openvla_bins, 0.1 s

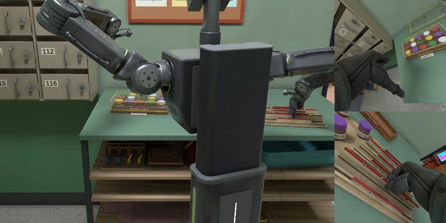R 560 16 1576, -1 94 34, 12 -34 93, 0, tips 12 34 104, 20 46 105, 5 46 104, -8 34 48, -18 34 44. L -235 -193 1427, -1 94 34, 36 32 -88, 81, tips 13 10 103, 18 -89 104, 3 -90 105, -11 -90 102, -24 -88 86. Base. Camera 581, 1 -94 -34

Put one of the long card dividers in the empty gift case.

127 117 126 128 128 128 0 128 128 128 128 128 128 128 128 128 128 128 128 128 128 128 128 128 128 128 128 128 255 128 128 128 128 128 128 128 128 128 128 128 128 128 128 128 128 128 128
